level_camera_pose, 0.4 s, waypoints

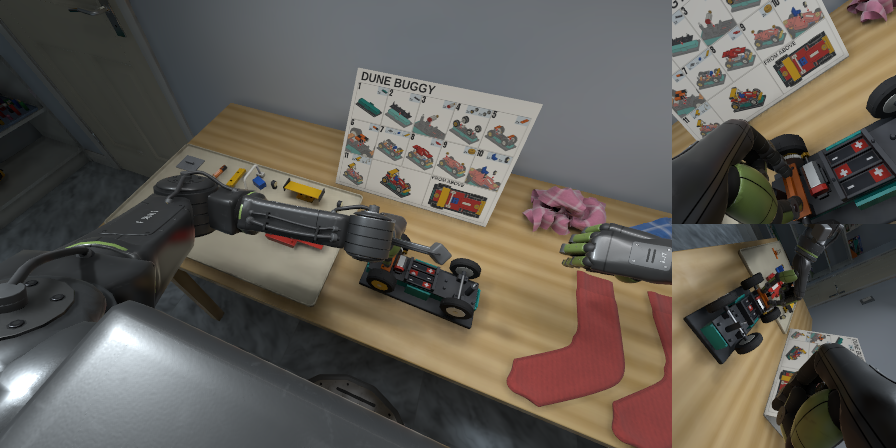R 420 466 246, 1 89 46, -94 -16 31, 0, tips 21 44 80, 17 48 124, 6 43 75, -10 40 66, -22 39 60. L 119 549 312, 10 99 -5, -36 -1 -93, 13, tips 14 -23 124, 16 -58 125, 6 -45 64, -10 -42 57, -21 -41 52. Base. Head 22 55. Camera 626, 0 82 58, 100 0 0
R605616312501589546406484531000t500500500i500500500m500500500r500500500l500500500 L530637328510599495464499407013t500500500i500500500m500500500r500500500l500500500 B500500500 E500500

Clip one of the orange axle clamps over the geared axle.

R605617312501589546406485531000 L529641327509599494463498407000t502490498i501507498m500501500l500501501
